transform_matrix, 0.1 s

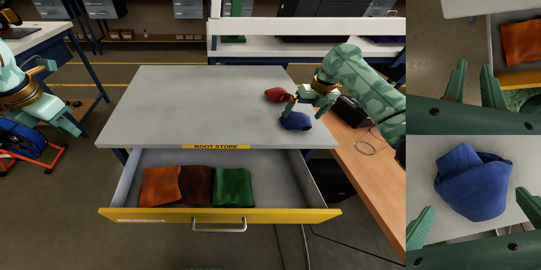R 644 -381 865, 7 0 -100, -8 -100 0, 110. L 469 346 965, 18 1 -98, -33 -94 -7, 20. Base. Head 0 49. Camera 193 0 1260, 66 0 -75, 0 -100 0
right matrix: 0.995 -0.076 0.069 0.644 -0.076 -0.997 -0.004 -0.381 0.069 -0.002 -0.998 0.865; gripper: 0.110
left matrix: 0.925 -0.334 0.178 0.469 -0.341 -0.940 0.007 0.346 0.165 -0.067 -0.984 0.965; gripper: 0.020
base: 0.000 0.000 0.000
head: 0.000 0.849

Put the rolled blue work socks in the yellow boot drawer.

right matrix: 0.993 -0.096 0.069 0.647 -0.096 -0.995 -0.003 -0.381 0.069 -0.003 -0.998 0.847
head: 0.000 0.848
